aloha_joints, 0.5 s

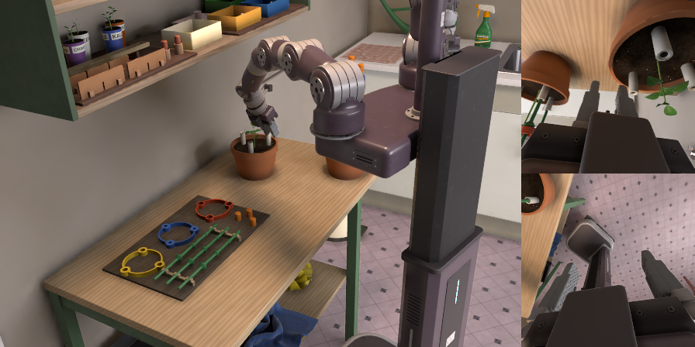R joints 72 -4 20 135 0 29 -36, 131 -406 401, 0 0 -100, -58 -82 0, 94. L joints -19 82 4 48 40 42 84, 580 -92 187, 4 -47 -88, 100 8 0, 27. Torso joints 922. Base. Camera -712 1148 977, 65 -59 -47, -69 -72 -6
[-0.330, 1.426, 0.062, 0.841, 0.703, 0.727, 1.466, 0.28, 1.258, -0.071, 0.357, 2.355, -0.006, 0.502, -0.636, 1.00, 0.922, 0.000, 0.000, 0.000]

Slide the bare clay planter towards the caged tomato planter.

[-0.335, 1.643, 0.010, 0.657, 0.692, 0.740, 1.486, 0.28, 1.259, -0.072, 0.358, 2.355, -0.005, 0.501, -0.637, 1.00, 0.922, 0.000, 0.000, -0.001]
